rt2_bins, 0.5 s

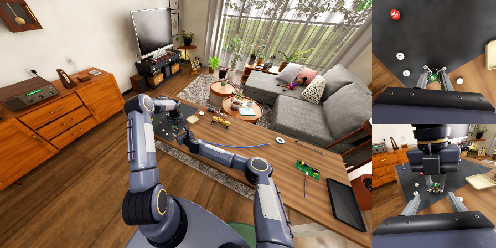R 514 390 55, 45 80 -41, 87 -49 0, 72. L 553 445 29, 0 -1 -100, 78 -63 0, 29. Camera 44 73 736, 60 33 -72, 50 -87 2

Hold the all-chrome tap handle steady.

0 128 128 128 128 128 128 88 117 119 119 129 128 158 255
